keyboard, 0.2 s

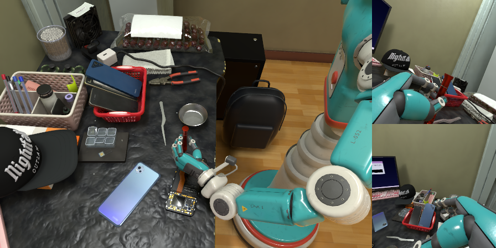R 65 288 686, -17 61 -77, -98 -5 17, 63, tips 10 -8 81, 14 69 82, 3 70 83, -8 70 80, -19 69 68. L 11 530 358, -10 6 99, 96 27 8, 6, tips 13 -26 81, 13 -43 84, 2 -40 83, -8 -38 80, -14 -26 40. Camera 632, 2 80 60, 100 -2 0

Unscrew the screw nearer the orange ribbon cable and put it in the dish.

L> x6
